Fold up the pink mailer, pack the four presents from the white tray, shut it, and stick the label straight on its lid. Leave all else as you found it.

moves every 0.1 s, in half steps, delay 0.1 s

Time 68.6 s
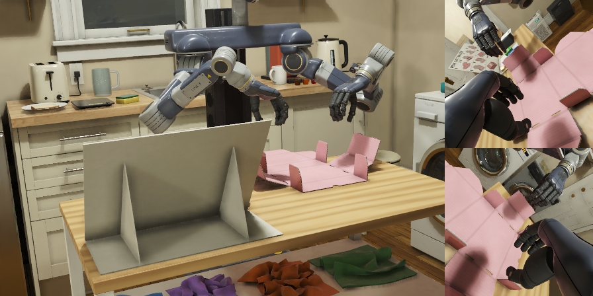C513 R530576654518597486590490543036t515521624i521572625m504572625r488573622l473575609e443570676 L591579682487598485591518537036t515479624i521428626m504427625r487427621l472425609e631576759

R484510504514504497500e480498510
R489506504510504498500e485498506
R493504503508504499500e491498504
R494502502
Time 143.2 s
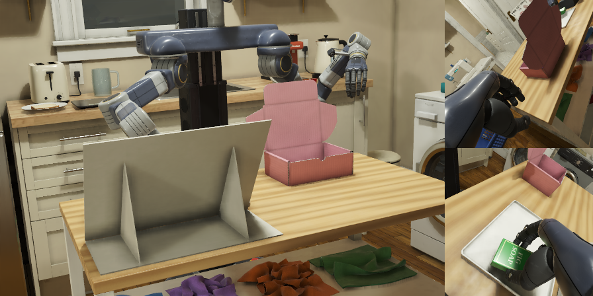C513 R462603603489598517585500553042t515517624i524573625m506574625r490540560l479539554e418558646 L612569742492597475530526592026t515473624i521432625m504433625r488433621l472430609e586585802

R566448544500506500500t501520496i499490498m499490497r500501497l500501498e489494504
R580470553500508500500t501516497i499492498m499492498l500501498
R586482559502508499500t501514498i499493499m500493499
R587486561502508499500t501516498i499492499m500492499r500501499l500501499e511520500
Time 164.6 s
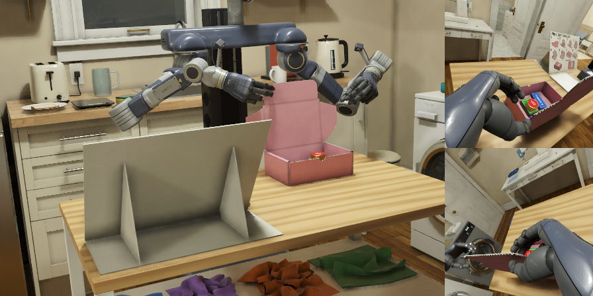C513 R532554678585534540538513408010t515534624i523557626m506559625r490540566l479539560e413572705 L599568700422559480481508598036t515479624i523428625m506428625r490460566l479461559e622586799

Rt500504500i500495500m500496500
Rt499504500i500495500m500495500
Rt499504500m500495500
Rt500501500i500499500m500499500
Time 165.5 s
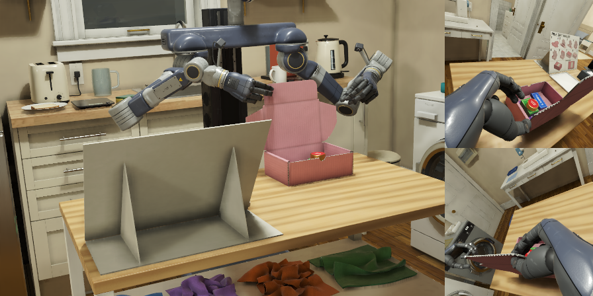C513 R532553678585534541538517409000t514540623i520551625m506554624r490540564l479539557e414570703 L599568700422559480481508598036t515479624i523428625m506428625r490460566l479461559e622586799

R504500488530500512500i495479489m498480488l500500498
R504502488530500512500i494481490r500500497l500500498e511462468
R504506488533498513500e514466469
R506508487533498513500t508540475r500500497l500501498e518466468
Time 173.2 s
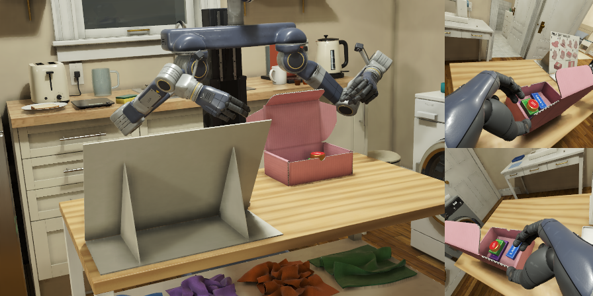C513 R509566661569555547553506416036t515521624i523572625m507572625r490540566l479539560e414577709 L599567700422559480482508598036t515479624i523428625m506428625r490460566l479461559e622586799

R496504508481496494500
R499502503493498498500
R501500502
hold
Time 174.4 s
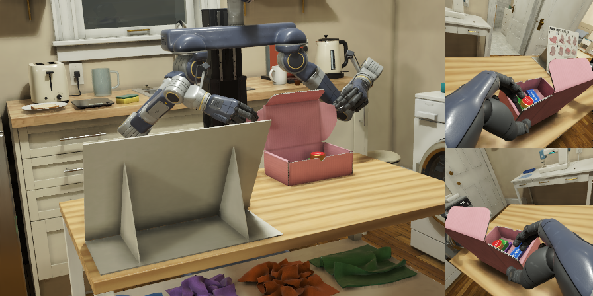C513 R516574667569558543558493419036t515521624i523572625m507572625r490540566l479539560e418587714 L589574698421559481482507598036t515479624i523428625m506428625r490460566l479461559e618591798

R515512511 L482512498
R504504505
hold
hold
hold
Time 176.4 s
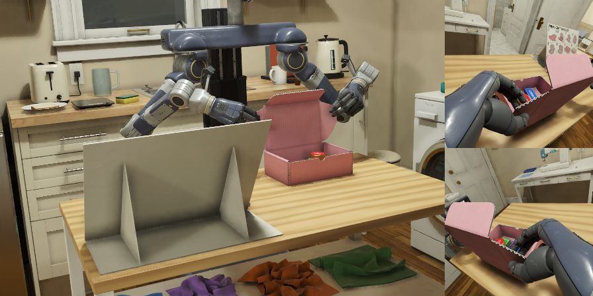C513 R519577669569558543557493418012t515532625i524559626m506559625r490540566l479539560e419589715 L586577697421559481481507598014t515469624i523439625m506441625r490460566l479461559e616592798

Rt500505500i500494500m500495500 Lt500496500i500504500m500505500
Rt500505500i500494500m500495500 Lt500496500i500504500m500505500
Rt500506500m500495500 Lt500496500i500505500m500505500
Rt501509497i499495498m500497498 Lt500496500i500505500
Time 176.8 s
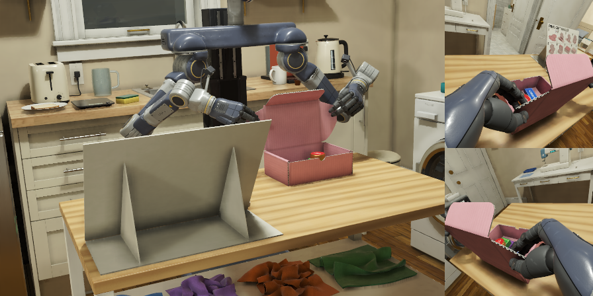C513 R519577669569558543557493418002t515536625i524553626m506553626r490540566l479539560e419589715 L586577697421559481481507598004t515464624i523444625m506447625r490460566l479461559e616592798

Rt503525488i496487493m499490493r500500497l500501498 Lt500501500i500505500
Rt505539477i494480489m498483488l501500497 Lt501491497i499503498m500504497r500500499
Rt506541475i494477488m498482488r500500497l501500497 Lt503474489i497510495m499512493r500500497l500500498
Rm498482488r500500497l501500497 Lt505460478i496517491m498518489l500500497
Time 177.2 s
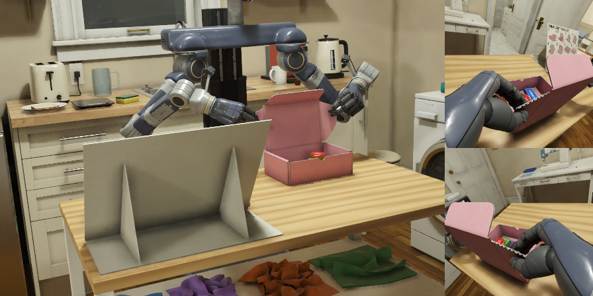C513 R519577669569558543557493418000t515540624i524552625m506551624r490540564l479539557e419589715 L586577697421559481481507598000t515463624i523447625m507449625r490460566l479461559e616592798

Rr500500497 Lt506459475i496519490m497519487r500500497
Rr500500497l500500498 Lt506459475m496521487r500500497l501500497
Rr500500497l500500498 Li497519490r500500497
Lr500500497l501499498
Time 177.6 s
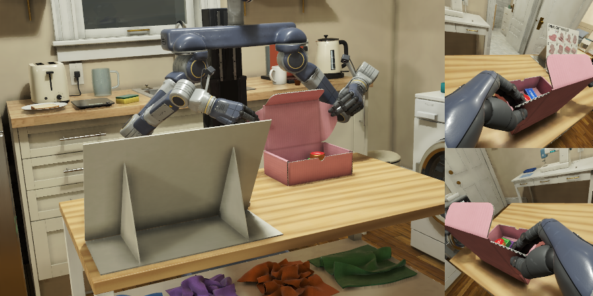C513 R519577669569558543557493418000t516540624i524552625m506551624r490540560l479539555e419589716 L586577697421559481481507598000t515461624i523448624m506449625r490460562l479461556e616592798

R499498498499494503500m498482489r500501497l500501498 L501498497499506498500r500500497l500500498
R504498492497480503500 L502498493500520496500
R507498489498470505500 L504498488502530495500r500499497l500500498
R508496486496468506500r499501499l500501499 L503498486502532495500
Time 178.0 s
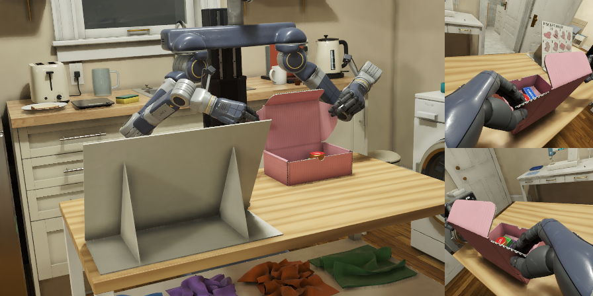C513 R520577668562560551567493426000t516540624i524552625m506551624r491541557l479540552e421585709 L586577696421560491494507600000t516461624i523448624m506450625r490460558l479461553e620589793

R510496488496468506500e516464441 L503496484502532493500
R515496488494468507500e522462438 L499496481499532492500t505459475r499499499l500499499
R518496487491468505500i493477488r500502499l500501499e529462440 L496496478498532490500
R518496487491468505500 L494496479500532489500
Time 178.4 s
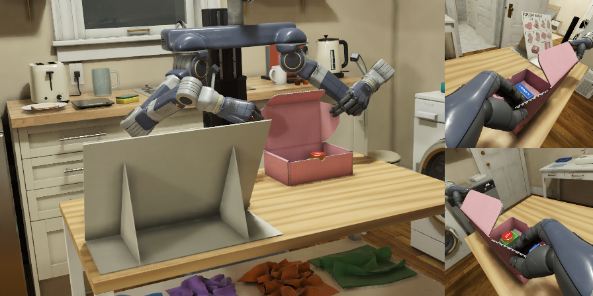C513 R522576665548565560581494442000t516539624i524552625m506550624r490541557l478541552e424580699 L587576693424564507515507599000t516461624i523448624m506450625r490459557l479460552e625583785

R524496489493466505500 L491494476499534492500i496518491r500498499l500499499
R533496492497464503500 L482496470500536494500
R539496496499464503500 L475496469501536497500
R541498502499466503500t507541475i494480489 L470498471501534497500i496516492m498521486l500499500
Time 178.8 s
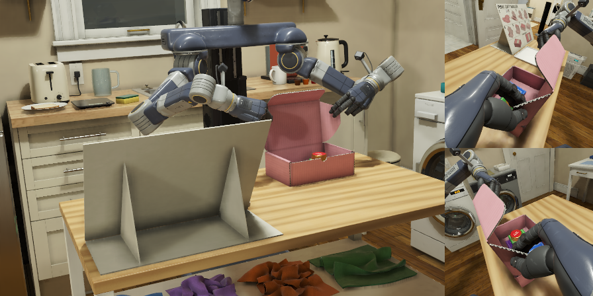C513 R526576662529568568594495465000t514539624i524550625m506551625r490543556l478542551e433572687 L586576687432568526540505592000t514461624i523450624m506450625r490457556l478459551e628575770

R534500506499474503500 L471500481501526497500e494472445
Rm498479486 Li496515492m497523484
Rt509539476m497477484 L491500504500502500500
hold
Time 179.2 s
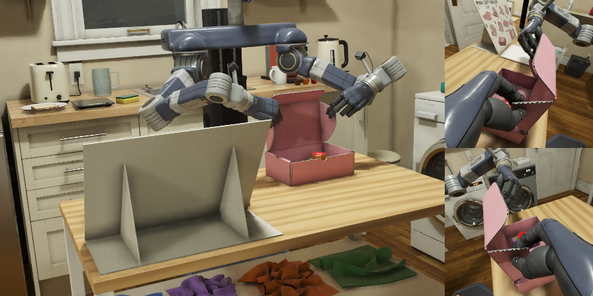C513 R531576662517568571598496480000t512541623i523549625m506554626r490543556l478542551e443568680 L582576684437569536553504585000t513460623i523450624m507448626r490457556l478458551e628569759

hold
L496502501t509460476i496514493m497525483
R507502502503500501500t505521491i497490495m498487493 L494502496503500501500t504478491i497507497m498514493
R516500496505500502500t500499500i500499500m500499500 L493500488505500502500t500501500i501500500m500501500
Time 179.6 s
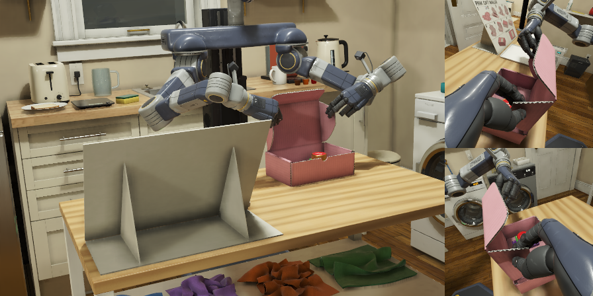C513 R531576662517568571598496480000t512541623i523549625m507554626r490543556l478542551e443568680 L582575684437569536553504584000t513460623i521450624m507448626r490457556l478458551e628569759

R521500494508500504500t500499500i500502500m500501500 L491500482508500504500t500501500i503499500m500499500
R522500492510500503500t501499500i501503500m501503500 L490500480510502503500t501502500i502497500m500498499
R525500497507494502500t501499499i500505500m500504499 L487500482507506502500t501501499i501496500m500497499
R526500507503488501500t502495499i500510500m500508499r500499502l500499501e537482484 L477500485504512500500t502505500i501491501m500490499r500501502l500501501
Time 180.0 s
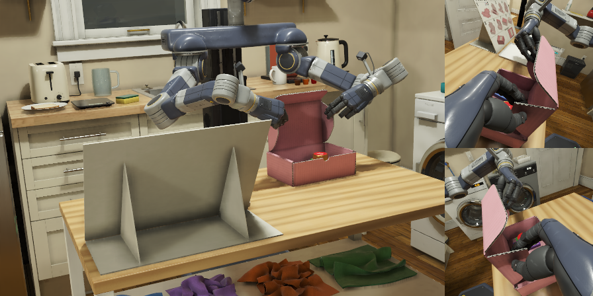C513 R535575660515565575598499481004t511535624i523551625m507556626r490543556l478542551e448566678 L581575680436565541555501584004t511466624i524448624m507445626r490457556l478458551e626567754

R528500513501486502500t504489500i500515501m500512500r500497503l501497503 L471500490503514501500t503511500i500486501m500486499r500500504l501503503
R527500515500488500500t505490500m500509500r500498506l500499504 L469498492500512500500t504510500i500488501m499489500r500501504l500501504
R524500519500492500500t506493500r500499504l500499503 L473500495500508500500t504507499r500503504l501501503
R520500520500496500500i500503500l500501504 L474500499500506500500i500497500m500499500r500503504l501501505
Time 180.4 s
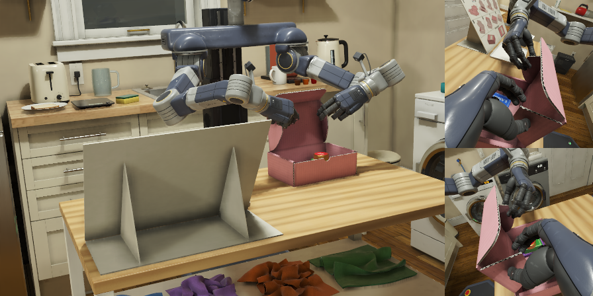C513 R540575663507564576600499491032t513520624i523566625m507568626r490540561l478540554e455563675 L575575677440564548563500578031t514480624i524434625m507432626r490458560l478460554e623565747

R515500516500498500500t504503500r500500502l501499504 L479500501t503498499r500501505
Rt504506500r500500502l501499504 Lt503495500l500500504
R501500504t503508500r500500502 Lt503494500r500500502l500500502
Rt503509499r500500502 Lt503493500r500500501
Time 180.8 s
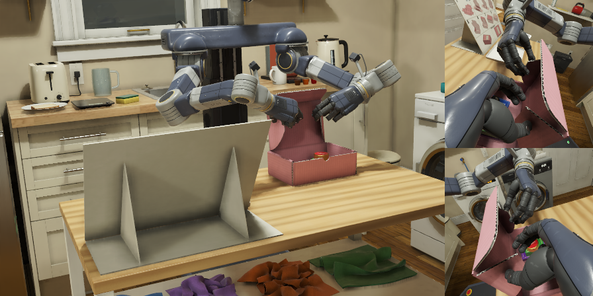C513 R543575665506564577600500493036t516517625i523568625m507568626r490540564l479539559e457563675 L572576677441564549564500577035t515482624i524433625m507432626r490460565l479461559e622565745

Rt502510499r500500502 Lt502492500
Rt502510499r500500502 Lt502492500
Rt501509499 Lt502493500
Rt501508499 Lt501494500
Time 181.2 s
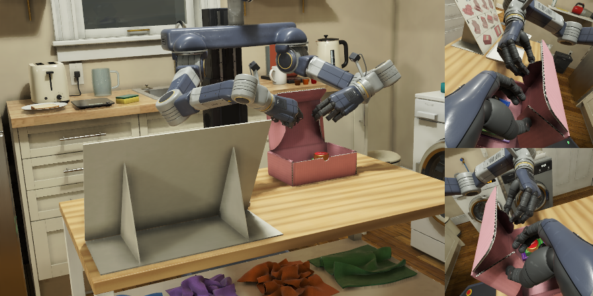C513 R543575665506564577600499493030t517523624i523568625m507568626r490540566l479539559e457563675 L572575677441564549564500577029t516477624i524433625m507432626r490460566l479461559e622565745

Rt500505499i500502500m500502500 Lt501497500i500498501m500499500
R492500496500510500500t500502499i500503500m500503500 L508498504500490500500t500499499i500497500m500497499
R479500489500526500500 L522498507500474500500t500501499i500497500m500497500
R468500484500536500500t499500500 L532498511498466501500e528518558
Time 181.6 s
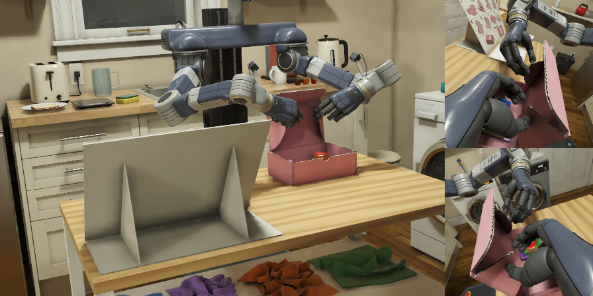C513 R542576664510564576599500488030t516526624i523570625m507570626r490540566l479539559e456564675 L574575677439564546560500580029t516475624i524430625m507430625r490460566l479461559e622566746

R467498485500538500500t499499500e436516524 L535498513498464501500t500502500
R469498486500536500500t499498501 L532500511500462500500t500503500
R471500490500536500500 L528500513500462500500
R473502491500538500500t500498501 L525500514500462500500t500503501
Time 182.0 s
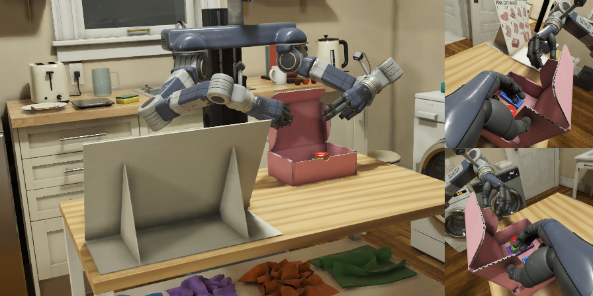C513 R536575660530564571592500461032t515524624i523571625m507571626r490540566l479539559e442568680 L581575678428564527536500593033t516477624i524429625m507429625r490460566l479461560e627570760

R472500493501538502500t500498500 L525498514500462500500
R473496495501536502500 L523496517502464499500t500501501
R473496495503536503500e454504532 L523496517504464500500
R471494496506536504500t500501500 L523496517507464502500
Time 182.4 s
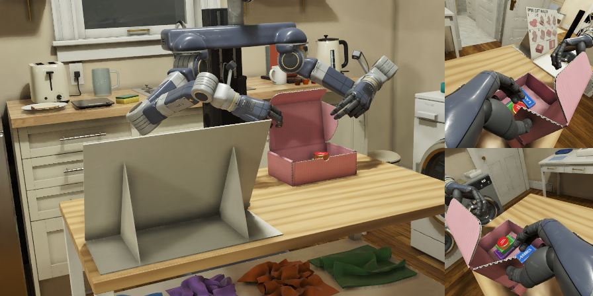C513 R531575658548564560577501437034t515522624i523571625m507571626r490540566l479539559e431572688 L586575681424564507508499600035t515479625i524429625m507429625r490460566l479461559e629575773

R471492496507536506500 L522494518509464501500t500498500e509496546
R472492500508536505500 L520492518511466500500
R473492502508534505500 L519492521511466502500
R474494505510534503500 L515494524508464505500
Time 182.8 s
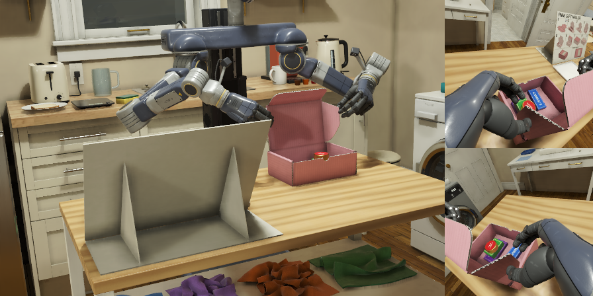C513 R525574656561563548557508418033t515523624i523571625m507571626r490540566l479539559e422572695 L591574684423563490481492598034t516478625i524429625m507429625r490460566l479461559e630576783

R474496512513534500500e467498536 L510496526507466508500
R475500524514532493500e468510546 L500500534506468515500
R477504536516528485500 L488504543502472523500
R479508546518524480500 L480508548499476526500
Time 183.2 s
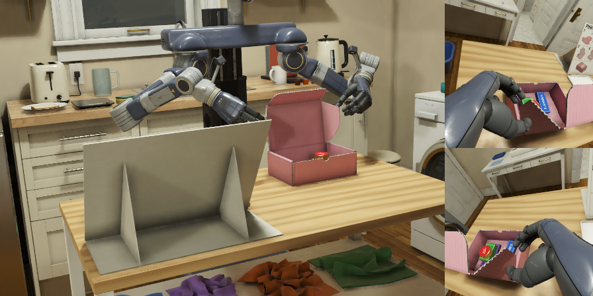C513 R520573659573557538536515408033t515523624i523571625m507571626r490540566l479539559e414572703 L592573689422557473458484589034t516478625i524429625m507429625r490460566l479461559e628578794

R481508552519522478500 L476508550498478529500e443552560
R488506541513516484500 L480506537498484522500
R497502520506506493500
hold
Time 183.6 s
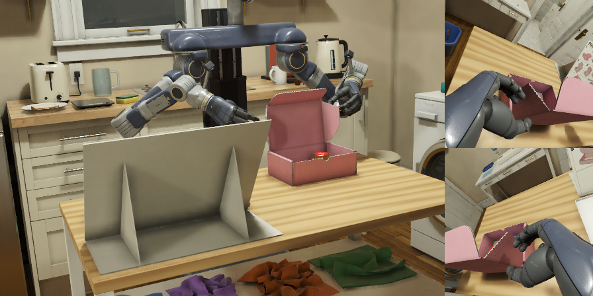C513 R517574668585543532524522406033t515523624i523571625m507571626r490540566l479539559e412582719 L587574698418542461449478583034t516478625i524429625m507429625r490460566l479461559e617589806

hold
R500498500t500499500i500501500 L497500499
R510496498t500496500i500504500m500504500 L493496492t499504500i500496500m500496500
R525496493 L488496479
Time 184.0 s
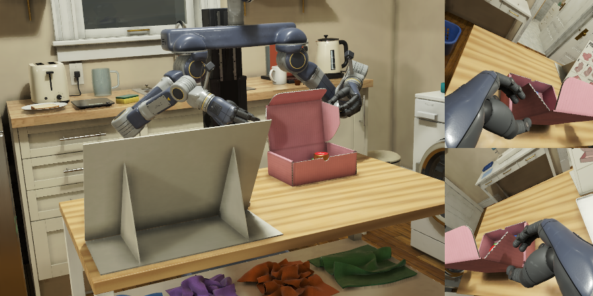C513 R518574668585542532525522406034t515522624i523571625m507571626r490540566l479539559e412583720 L587574697418543462449478583034t516478625i524429625m507429625r490460566l479461559e617589806

R533498492 L483498472
R535498496 L479498474
R531498503500498500500e511492472 L475496479500502500500
R531498510499496498500e512492474 L472496483498504501500i500499500
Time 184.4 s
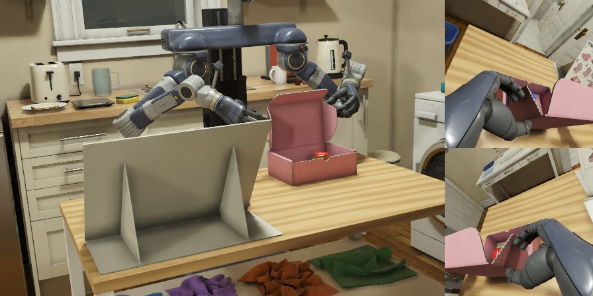C513 R525574666584542533525523406041t515519624i523575625m507575626r490540566l479539559e415582713 L584574691418543462450477583041t515481625i524426625m507425626r490460566l479461559e620588800

R532498511499494498500 L468498484498506501500
R535498513501492497500i501500500 L467500485499508503500
R535498513501492497500 L467500485499508503500t501500499i500499500
R531500514499492498500 L468500489499508503500
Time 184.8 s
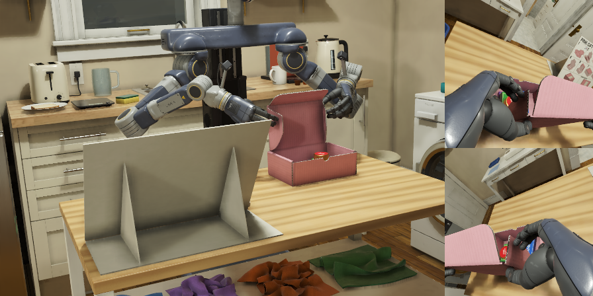C513 R533574668583541537530523407041t515519624i524575625m507575626r490540566l479539559e418581707 L577574687416541466454478586042t514482625i524425625m507425626r490460566l479461559e621588795

R519500512 L479500495t501499499e506494487
R507500506500498500500 L491498499500502500500
Lm499500500
hold
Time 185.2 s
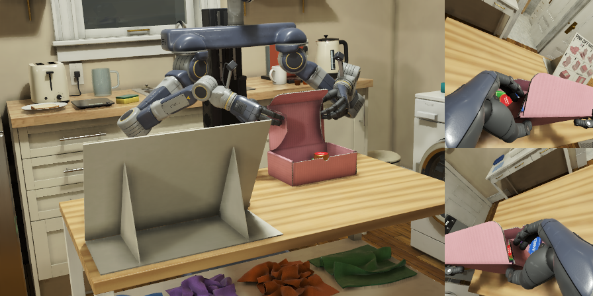C513 R536574670582541540533522408042t515519624i524575625m507575626r490540566l479539559e420581705 L574574686414541468457477587043t515482624i524424625m507425625r490460566l479461559e622587792

Rt500504500m500495500 Lt500500501m500505500
Rt500512500m500487500 Lt500501501m500512500
Rt500506500m500487500 Lt501493500i500503500m500503499
Rt501508498i499496499m499497498r500500499l500500499 Lt501492499m500501498r500500499l500500499
Rt501508497i499495499r500500498l500501498 Lr500500498
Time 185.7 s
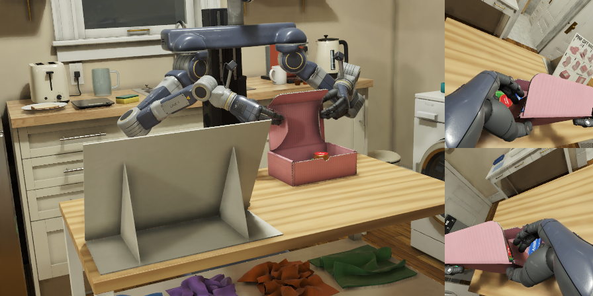C513 R536574670582541540533522408034t515522625i524575625m507567627r490540566l479539559e420581705 L574574686414541468457478587039t515482625i524425625m506430626r490460566l479461559e622587792

Rt500512497i499491499m499496497r500500497 L499500503t500493499i500505500m500505499l500499498
Ri500492499m500493498l500501498 Lt500493499i499506499m500507499r500499498
Rt500510498m500491498r500501498 Lt500493499i499506499l501499498
Rt500510498 Lt499492499i499505499m500506499
